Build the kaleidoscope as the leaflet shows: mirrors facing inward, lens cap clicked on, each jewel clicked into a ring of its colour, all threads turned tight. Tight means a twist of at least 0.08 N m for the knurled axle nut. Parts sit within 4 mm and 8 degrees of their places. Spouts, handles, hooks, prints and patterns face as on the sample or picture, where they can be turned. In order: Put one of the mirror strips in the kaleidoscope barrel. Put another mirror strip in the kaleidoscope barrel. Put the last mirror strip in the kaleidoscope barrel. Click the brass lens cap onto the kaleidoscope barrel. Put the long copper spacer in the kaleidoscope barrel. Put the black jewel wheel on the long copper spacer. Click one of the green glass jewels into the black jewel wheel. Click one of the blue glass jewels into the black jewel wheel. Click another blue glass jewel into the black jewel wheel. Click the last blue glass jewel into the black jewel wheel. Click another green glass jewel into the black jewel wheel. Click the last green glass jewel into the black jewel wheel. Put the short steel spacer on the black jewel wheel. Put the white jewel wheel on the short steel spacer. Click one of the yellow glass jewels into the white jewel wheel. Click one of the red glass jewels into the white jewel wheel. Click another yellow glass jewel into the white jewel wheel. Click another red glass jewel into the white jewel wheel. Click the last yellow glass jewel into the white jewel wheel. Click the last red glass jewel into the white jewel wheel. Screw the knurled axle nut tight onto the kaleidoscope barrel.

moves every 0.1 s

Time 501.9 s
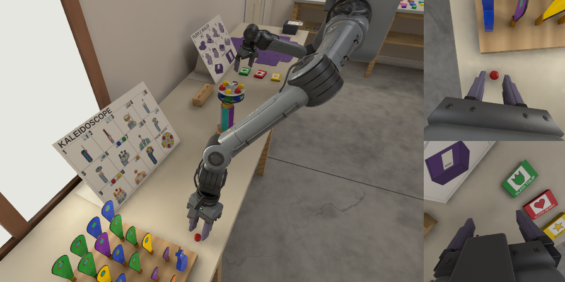C542 R539678600489598515584501555094e630652587 L482693350479594473421500561039e552577382

L498511497500500500500
L499505499
hold
hold
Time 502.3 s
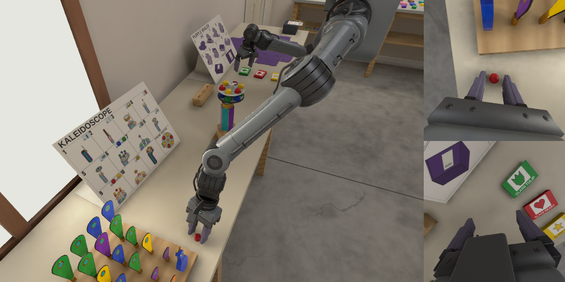C542 R539678600489598515584501555094e630652587 L482696349479594473421500561039e549579383

L500500500500500500462
hold
hold
hold
hold
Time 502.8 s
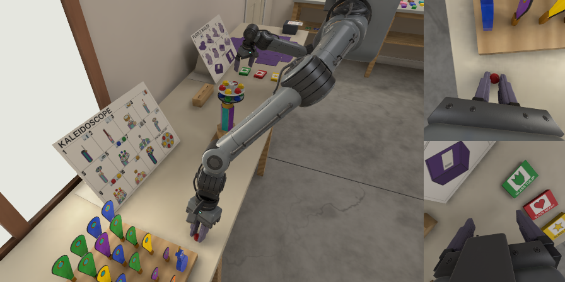C542 R539678600489598515584501555094e630652587 L482696349479594473421500561022e549579383

hold
hold
hold
L500496502e505501497
L500488505500499500500e510499493
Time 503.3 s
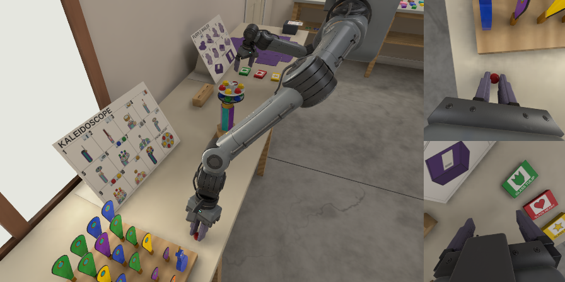C542 R539678600489598515584501555094e630652587 L482694350479594473421500561021e550579383

L499482514500495500500
L495479529500490500500
L492477542500487500500
L492476548500485499500
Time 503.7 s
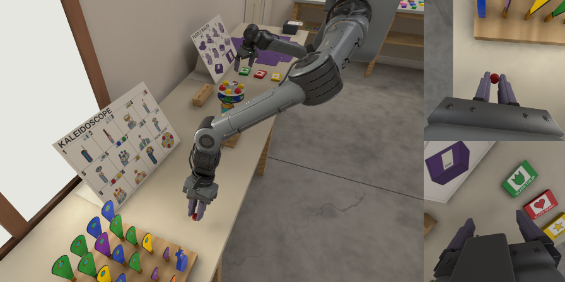C542 R539678600489598515584501555094e630652587 L480686361482594470414499550021e553576381

L493476548500484499500
L493477548500485500500
L493477548500485500500
L493477548500484499500
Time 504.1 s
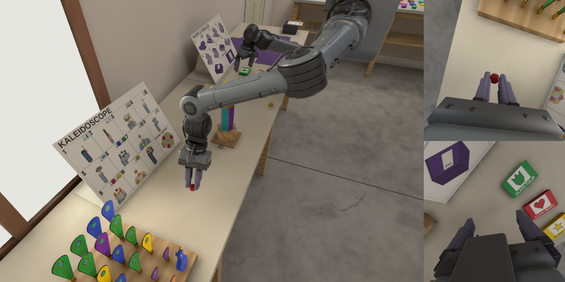C542 R539678600489598515584501555094e630652587 L477674385490594467404499526021e546575385

L492476549500484499500e471493523
L492476549500485499500e472491525
L495476549500485499500e473490526
Re500500500 L498476549500484499500e474482529
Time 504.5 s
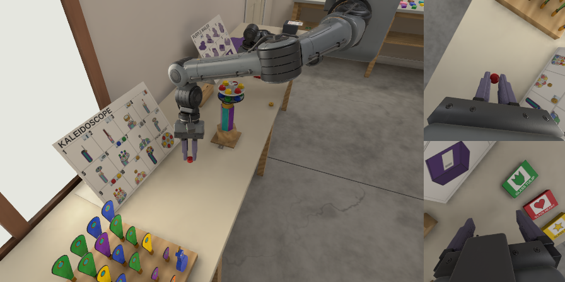C542 R539678600489598515584501555094e630652587 L475663407499594466400500503021e534571396

L501476549500484500500e475469533
L505474548500484500500e479465533
L510474547500484500500e484467531
L515475546500484499500e488467530
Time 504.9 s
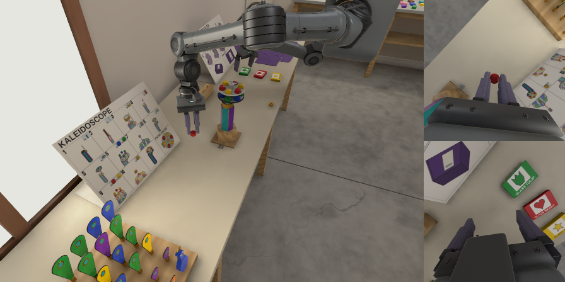C542 R539678600489598515584501555094e630652587 L478652428506594466402499479021e525558410

L520475544500484499500e493469526
L523475544501484499500e496471524
L526476543501484499500e499474520
L528477542500484500500e500477518
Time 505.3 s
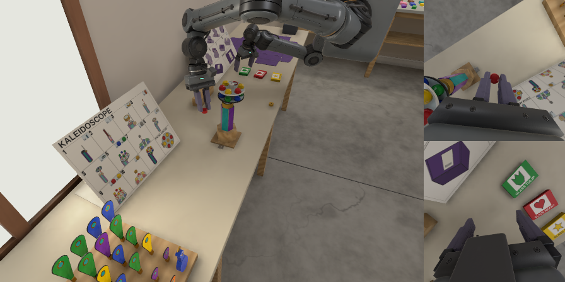C542 R539678600489598515584501555094e630652587 L489641447515594469410499456021e523545421

L529477542500485500500e501479517
L529476543501485499500e502479517
L529476542501485499500e505475519
L529477542501485499500e507472521
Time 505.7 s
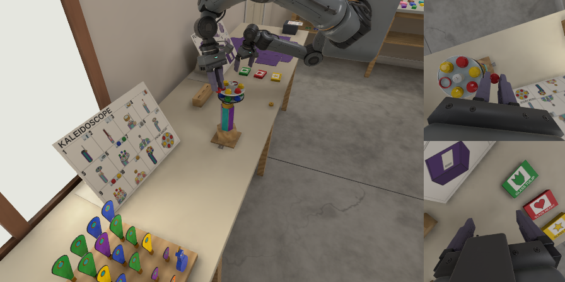C542 R539678600489598515584501555094e630652587 L500631463520594472421499439021e525534429

L529477543501484499500e507477518
L529477543501484500500e508480517
L527488540501486500500e503489514
L524507535501488499500e494505511
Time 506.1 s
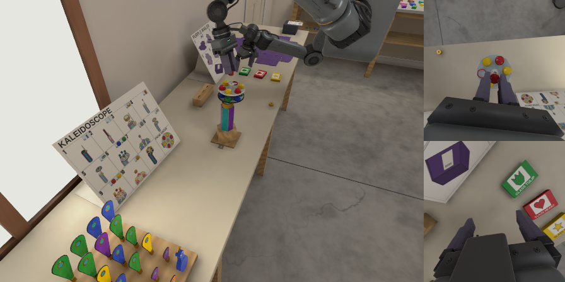C542 R539678600489598515584501555094e630652587 L514623483526594478439499421021e527525437

L516520525501492499500e489514508
L507524512e489517503
L502518504501499500500e492515498
L500510501
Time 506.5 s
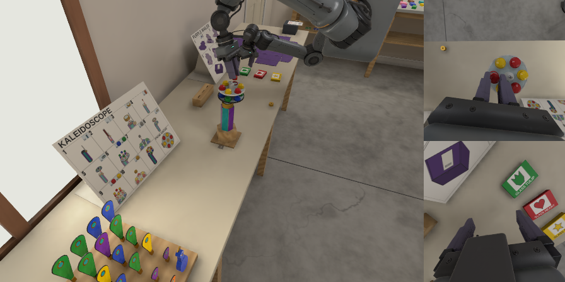C542 R539678600489598515584501555094e630652587 L517632487528594480443500418021e523532439

L500504500
hold
hold
hold
L500505500
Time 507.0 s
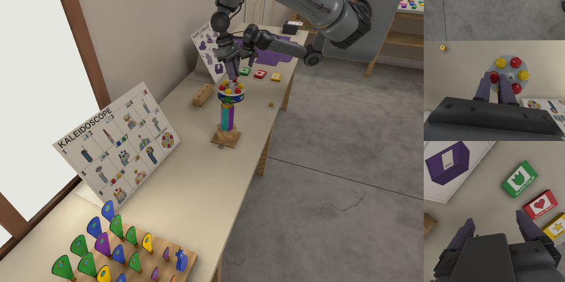C542 R539678600489598515584501555094e630652587 L517632487528594480443500418021e523533439

L500509500
L500510500
L500508500
L501507500
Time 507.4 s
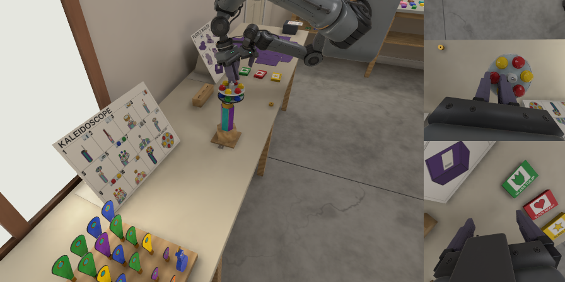C542 R539678600489598515584501555094e630652587 L517636487528594480443500418021e522535439

L501506500
L501507500
L502508499
hold
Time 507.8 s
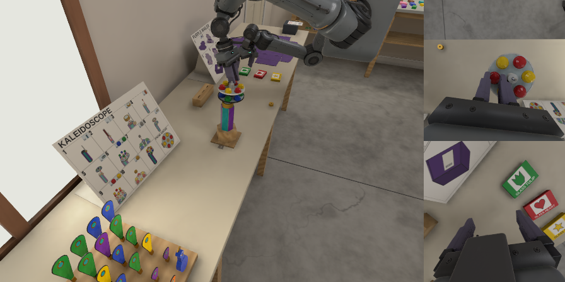C542 R539678600489598515584501555094e630652587 L517637488528594480443499418021e521536440

hold
hold
L501503498
L501500498
hold
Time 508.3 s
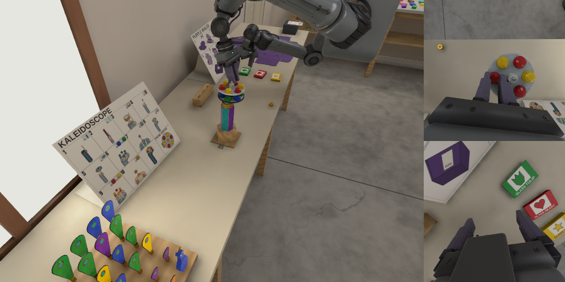C542 R539678600489598515584501555094e630653587 L517637487528594480443500418021e521536439

L501500499
L501500500
hold
hold
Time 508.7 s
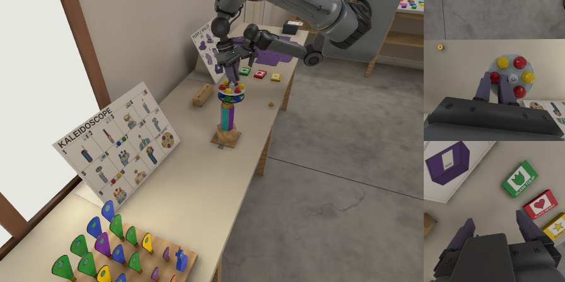C542 R539678600489598515584501555094e630653587 L518637487528594480443500418021e521536439

hold
L500500500500500500510
L500500500500500500509
hold
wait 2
